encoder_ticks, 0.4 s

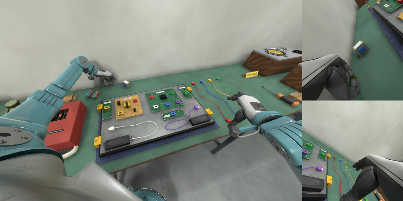R joints 53 33 -41 129 14 -83 45, 560 -121 150, 42 9 -90, 88 19 43, 96, tips 15 -12 123, 21 106 124, 4 106 125. L joints 44 58 -7 59 75 -69 -40, 554 581 24, 0 0 -100, -97 25 0, 2, tips 18 -34 106, 18 -59 107, 6 -43 67. Torso joints 205. Base. Head 29 46. Camera 183 39 479, 61 33 -72, 48 -88 0
2647,2419,1577,3519,2211,1103,2555,96,15,-12,123,21,106,124,4,106,125,2551,2708,1970,2723,2899,1267,1595,2,18,-34,106,18,-59,107,6,-43,67,205,0,0,2048,2376,2574

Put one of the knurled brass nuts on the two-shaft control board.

2647,2418,1577,3519,2211,1104,2555,96,15,-12,123,21,106,124,4,106,125,2646,2754,1959,2771,2892,1158,1661,1,17,-34,105,19,-58,106,6,-43,67,205,0,0,2048,2376,2574
